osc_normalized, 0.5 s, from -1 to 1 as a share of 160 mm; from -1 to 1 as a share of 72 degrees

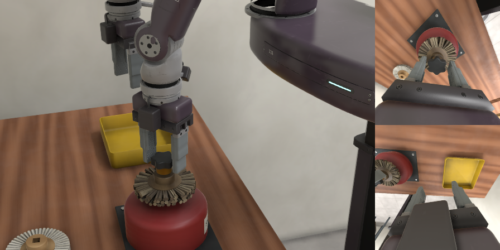R 294 -376 243, -1 1 -100, 0 -100 -1, 70. L 326 -160 165, 0 0 -100, -44 90 0, 55. Base. Camera 694 602 674, -42 -78 -46, -87 49 -2

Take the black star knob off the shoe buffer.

[0.000, 0.000, 0.000, 0.000, 0.000, 0.000, -0.49, 0.000, 0.000, -0.004, -0.001, -0.003, -0.804, -0.16, 0.000, 0.000, 0.000]
